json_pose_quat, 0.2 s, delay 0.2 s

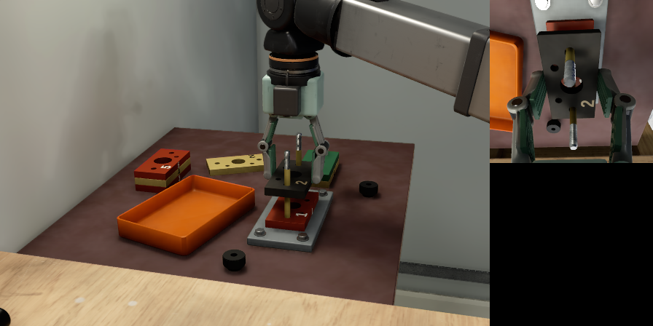R 676 -408 75, 0 0 -100, -100 -1 0, 53. Base. Camera 490 371 399, 29 -89 -36, -95 -30 -3
{"arm": {"position": [0.676, -0.408, 0.075], "rotation": [0.001, -0.712, 0.702, 0.001], "gripper": 0.053}, "base": [0.000, 0.000, 0.000]}

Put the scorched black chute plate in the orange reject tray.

{"arm": {"position": [0.678, -0.407, 0.157], "gripper": 0.039}}
